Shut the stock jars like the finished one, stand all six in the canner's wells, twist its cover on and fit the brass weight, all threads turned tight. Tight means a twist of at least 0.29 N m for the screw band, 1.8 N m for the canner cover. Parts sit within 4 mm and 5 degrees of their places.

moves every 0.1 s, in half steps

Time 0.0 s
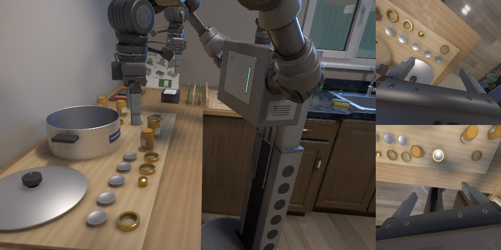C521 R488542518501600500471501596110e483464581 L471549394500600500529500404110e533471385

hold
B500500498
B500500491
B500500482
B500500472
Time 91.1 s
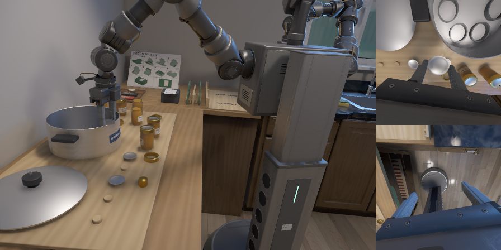C521 R633542596500600500598501519110e696464595 L435580457500600500531500595051e484467466

L495500639501496502500
L501502638
L508504637502498499500
L512504636502496499500
L518504638
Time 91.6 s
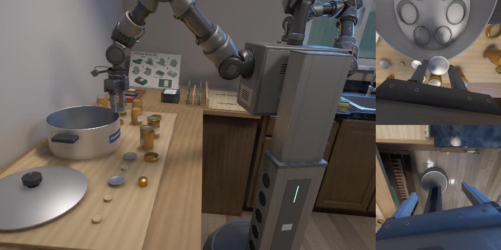C521 R633542596500600500598501519110e696464595 L435581496500600500527500596051e478465479

L522504638500496500500
L526504637
L533506636502496499500
L536506634e478508573
L539508627503498501500
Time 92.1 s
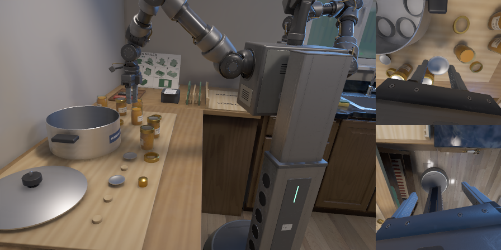C521 R633542596500600500598501519110e696464595 L442582532500600499524500597051e471467496

L537510612501498502500
L532512583
L521510552502498499500
L510506524
hold
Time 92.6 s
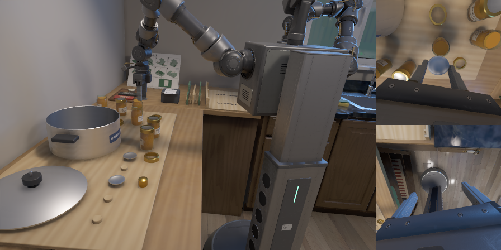C521 R633542596499600499598501519110e696464595 L449585551500600500522500597051e468470509

hold
hold
hold
hold
L485510502
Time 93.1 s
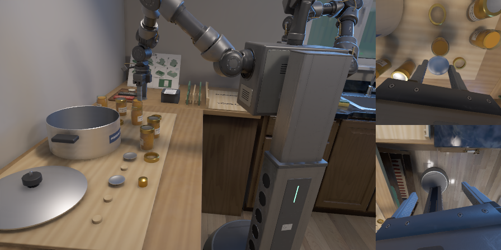C521 R633542596499600499598501519110e696464595 L449585551500600500522500597051e468470509

L469522506
L463540508
L467552507
L481546504498500501500
L494530501498500501510
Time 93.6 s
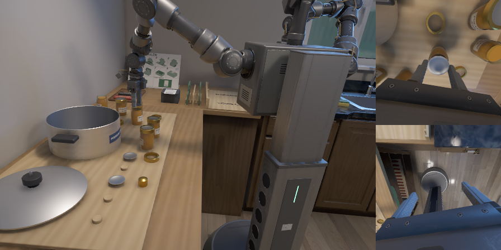C521 R632542596500600499598501519110e696464595 L442595552500600499522501597051e463479513

L502512499500500500507
L502502499
hold
L500496500
L500484500
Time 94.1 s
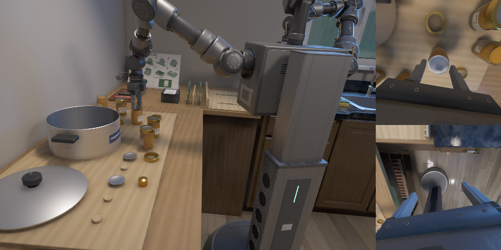C521 R633542596499600499598501519110e696464595 L442596552500600499522501597058e462480514

L499470498500500500520
L495456491500502500500e520466491
L490450478
L475450457500504500500
L462458434500508500500
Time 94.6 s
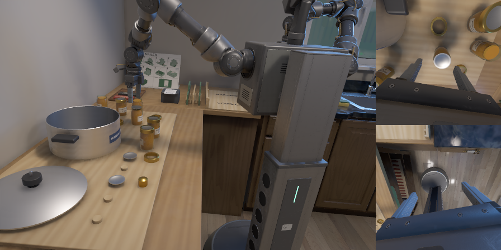C521 R633542596499600499598501519110e696463595 L439585548500600500524500597078e467472509

L451468408500510500500
L449476388500512500500
L458486376500514500500
L468492373498514501500
L485496370498512501500e523488445
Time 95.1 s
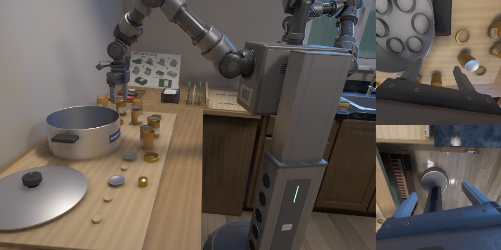C521 R632542596499600499598501519110e696463595 L428580520500600500535500594078e471469492

L502500372498512501500e527486447
L522502379500512500500
L540504386500512500500
L563508394498512501500
L581512400498512501500
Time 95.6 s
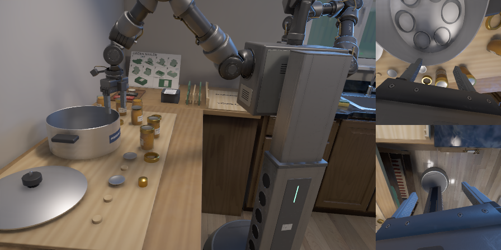C521 R632542596500600499598501519110e696464595 L435581489500600500545500589078e480464477

L596514414500512500500
L605518423499514498500
L612528435499514498500e542488462
L610536446499512498500e524490486
L593544460500508500500e499500498
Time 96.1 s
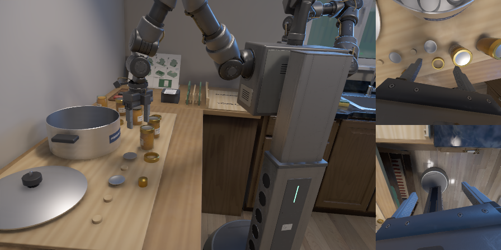C521 R633542596499600499598501519110e696464595 L462587470500600500555500584078e491461466

L568548474500506500500e476514507
L542556485e451530515
L521560492499502498500e443544510
L507554496e452546498
L502542499
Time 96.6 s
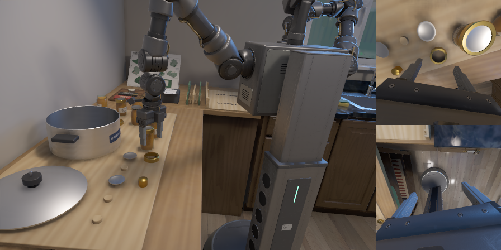C521 R632542596499600499598501519110e696463595 L472601466500600500558500582078e481469467

L502524499
hold
hold
hold
L499512503
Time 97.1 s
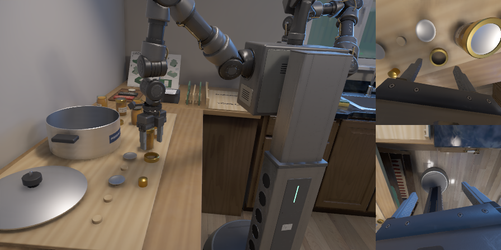C521 R633542596499600499598501519110e696463595 L473604466500600500558500582078e479472466

L499526503
L499544503
L500552500
L500552500
L500542500
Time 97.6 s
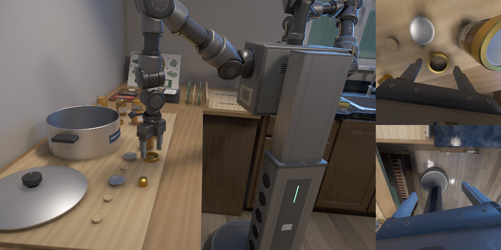C521 R632542596499600499598501519110e696463595 L473615466500600500558500582078e472482464

L500528500
L502514499498500501468
L501506502
hold
hold
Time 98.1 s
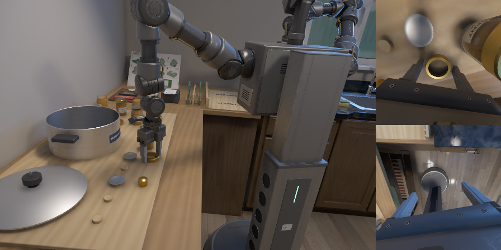C521 R633542596499600499598501519110e696463595 L473619466500600499558501582071e469486464

hold
hold
L500496500
L500482500
L502460499
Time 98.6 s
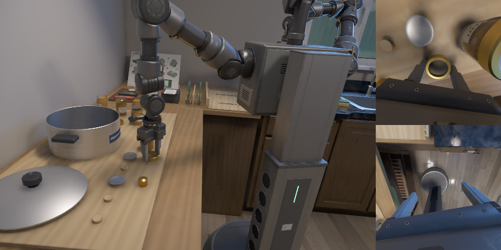C521 R632542596500600499598501519110e696463595 L472618466500600499558501582058e470485464

L502426499
L500396500
L500388500
L495400503502496499500e564412546
L478418506502484499500e546434552
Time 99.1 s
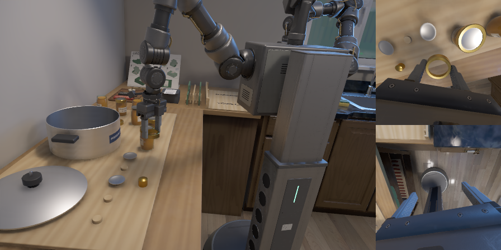C521 R633542596499600500598501519110e696463595 L472594466499600499557501582058e485462471

L458438511502468499500
L429452518500446500500
L408462525500428500500
L390474538500414500500
L385486548500406500500
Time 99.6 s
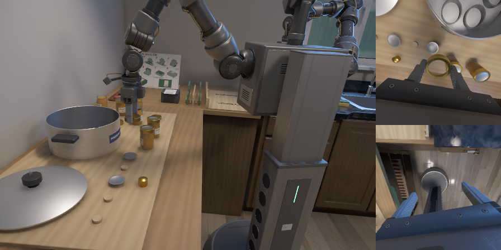C521 R633542596499600500598501519110e696464595 L450581473501600499500501600058e486457482

L385494560500400500500
L391498570500398500500
L402500582499398503500
L416500595499400503500
L438500608501402502500
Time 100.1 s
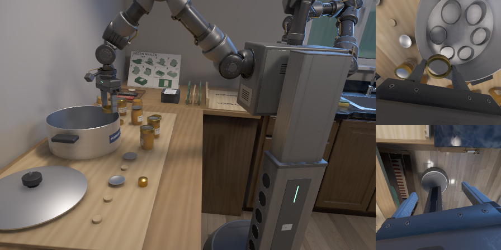C521 R632542596499600500598501519110e696464595 L425581494500600499422501563058e475465487

L456500616500402500500
L480500620500402500500
L500502627500402500500e477520536
L521502629500400500500e480516537
L535500628500398500500e482516536
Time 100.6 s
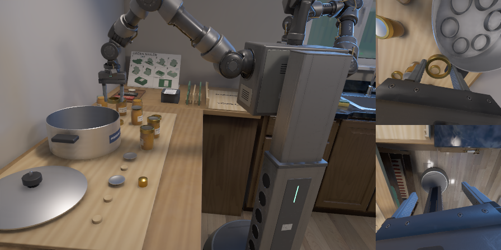C521 R632542596500600500598501519110e696463595 L423581523501600499401501489058e468472496

L548502622501398502500e481520532
L555508618502400499500e481524534
L556516604502410499500e480526537
L552522585502422499500
L535524556502448499500
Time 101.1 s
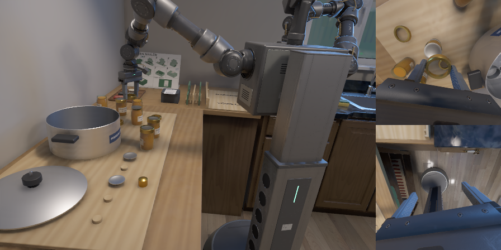C521 R633542596500600499598501519110e696463595 L437585552500600500445500417058e463478506

L520524530502472499500
L508514509500488500500
hold
hold
L501500502
hold
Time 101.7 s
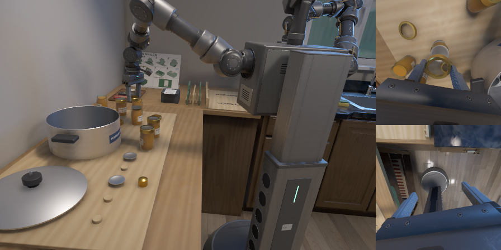C521 R633542596499600499598501519110e696463595 L438587555500600500452500413058e461481508

L500500500
L501500497502500499500
L506510487509500495500
L510522478518500492500
L514528476525500488500
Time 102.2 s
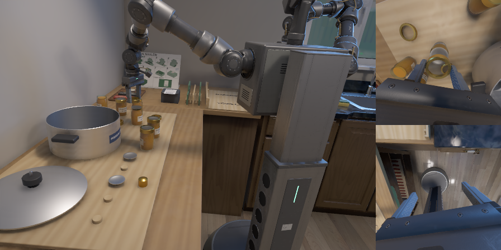C521 R633542596499600499598501519110e696464595 L439590553503600506452507413058e460483501

L513526483526500485500
L509522492522500487500
L504518500516500491500
L503512505509500495500
L504506507
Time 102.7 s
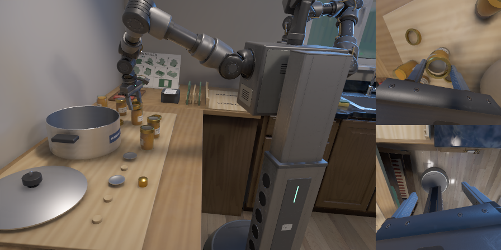C521 R633542596499600499598501519110e696464595 L441595551513596523453526416058e458490489

L505502509
L505500509
L504500507498500501500
L503500505495500503500
L503502505488500507500
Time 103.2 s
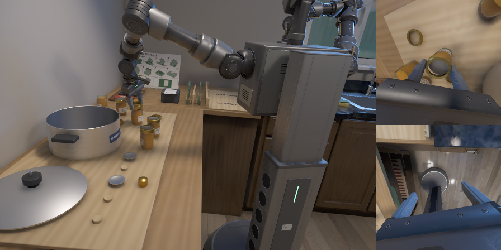C521 R632542596499600499598501519110e696463595 L442595552513597522453526415058e457491491

L502504503483500510500
L501506502479500512500
L500506500479500512500e501488553
L500506500481500511500
L500504500484500509500
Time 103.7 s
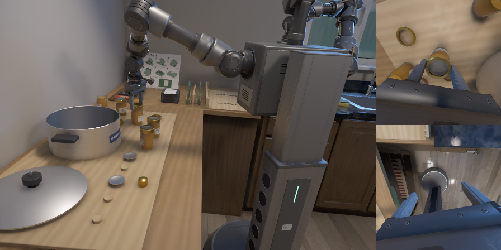C521 R633542596500600500598501519110e696464595 L442597553503600505452505413058e457489502

L500502500491500505500
L499502498497500502500
L499502498
hold
hold
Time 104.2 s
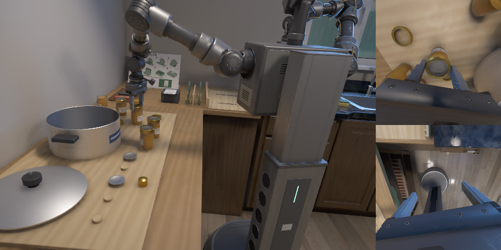C521 R633542596499600499598501519110e696464595 L442598553500600500451500413058e457489505

hold
hold
L502500499
hold
L501500497
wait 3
L501504497499526498500
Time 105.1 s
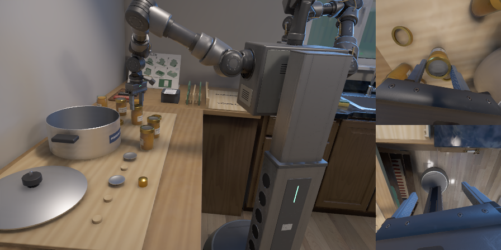C521 R633542596499600499598501519110e696464595 L442597552500600501451501413058e457489505

L499508498499556498500
L498510497500584500500
L497512499500600500500
L497512499500610500500e508484525
L497510499500610500500e511482526
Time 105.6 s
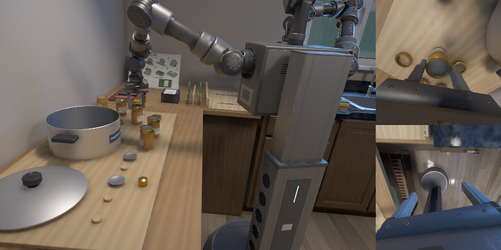C521 R633542596499600500598501519110e696464595 L442598552501600500406501466058e458486509

L497510499500612500500e511484526
L497510499500612500500e510486524
L497510499500612500500e508488525
L497510499500612500500e508488525
L497510499500612500500e509488527
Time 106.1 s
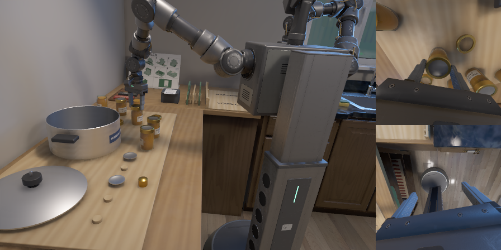C521 R633542596499600500598501519110e696463595 L442598552501600500420501560058e461481515

L498510501500614500500e510490529
L498510501500612500500e509492527
L498510501500612500500e511492531
L498510501500612500500e510492529
L498510501500612500500e511494531
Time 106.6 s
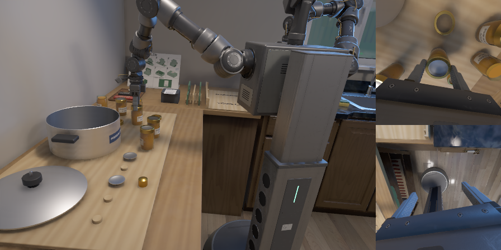C521 R633542596499600500598501519110e696463595 L442598552500600499496501600058e465477522

L498510501500612500500e512492528
L498510501500612500500e512494528
L498510501502614499500e509496527
L500510500502612499500e500502507
L500510500500612500500e498504504
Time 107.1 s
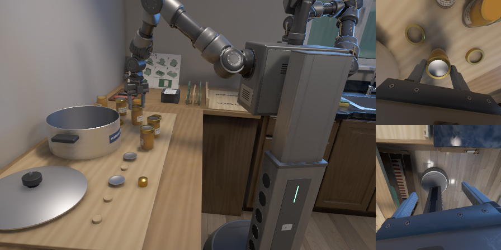C521 R633542596499600500598501519110e696463595 L442598552500600500581501558058e467475528

L500510500500612500500e495506496
L500510500502612499500e496506498
L500510500502612499500e497504502
L500510500500614500500e495506499
L500510500500612500500
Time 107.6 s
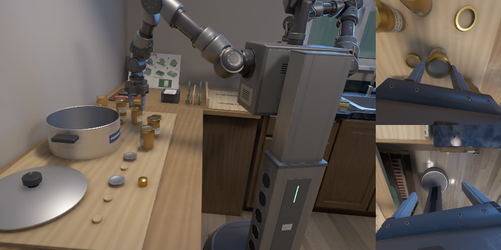C521 R633542596499600500598501519110e696463595 L442598553499600500589501455058e467475527

L500510500502612499500e497506499
L499510498500612500500e496506500
L499510498500612500500
L497508499500610500500
L498506501500596500500
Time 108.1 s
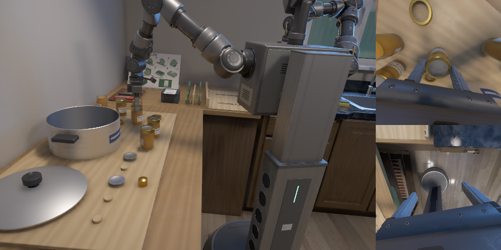C521 R633542596499600500598501519110e696463595 L442599552500600501512501401058e468475529

L498504501500574500510
L498504501500542500507
L498504501500518500500
hold
L500496500500496500500
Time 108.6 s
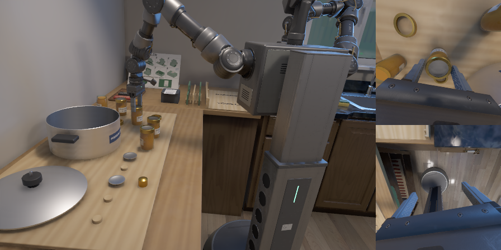C521 R633542596499600499598501519110e696463595 L442599552500600500477500403065e469474531

L500478500500468500500
L500464500500436500500
L500472500500408500500
L500488500500394500479e485506453
L500500500500386500500
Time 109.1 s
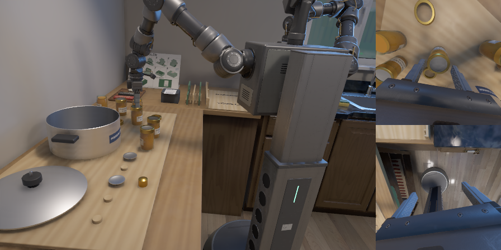C521 R633542596499600499598501519110e696463595 L442594552500600500536500407064e469472524

L498502501500386500500
L500502500500384500500
L500500500500384500500
L502498499500382500500
L500500500500384500500
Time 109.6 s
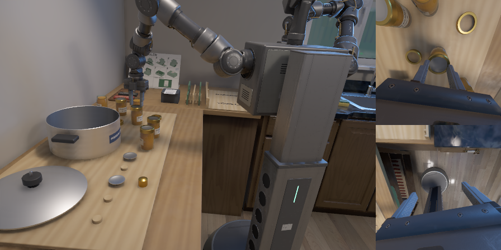C521 R633542596499600499598501519110e696463595 L442594552500600500599500484044e464476516

L500500500500386500500e491512484
L500500500500386500500
L500500500500386500500
L503500501500388500500
L500502500500404500500
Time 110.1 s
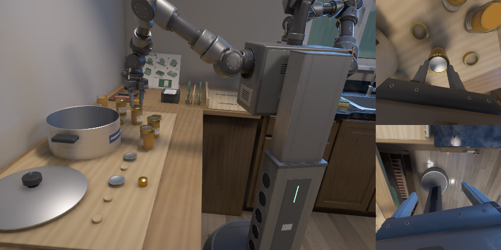C521 R633542596499600499598501519110e696464595 L442594552499600500566501575044e462480511

L500506500499426498500
L500508500499468498500
L500510500500512500500
L499512498500562500500e504494519
L499518498500598500500
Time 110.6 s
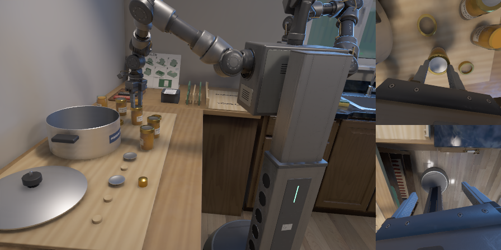C521 R633541596499600500598501519110e696463595 L442595552500600500555500584044e460482511

L496526498499616498500
L496532498499620498500
L496536498499620498500
L496540498500620496500e502506536
L495542499500622496500
